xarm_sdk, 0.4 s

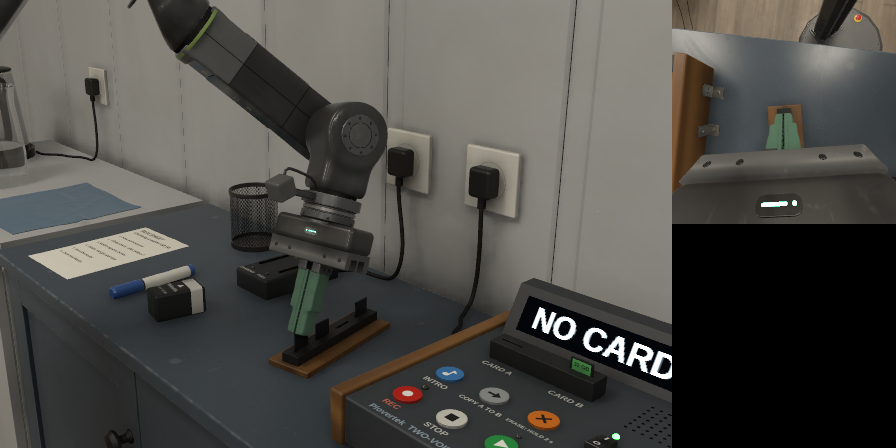R 118 -531 51, -33 21 -92, 54 84 0, 1. Camera -696 -632 436, 95 7 -31, 8 -100 0
arm.set_servo_cartesian([117.9, -531.0, 51.3, 179.9, -23.0, 147.1])
arm.set_gripper_position(9)

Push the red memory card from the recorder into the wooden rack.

arm.set_servo_cartesian([116.8, -530.5, 56.7, 180.0, -22.7, 147.1])
arm.set_gripper_position(1)
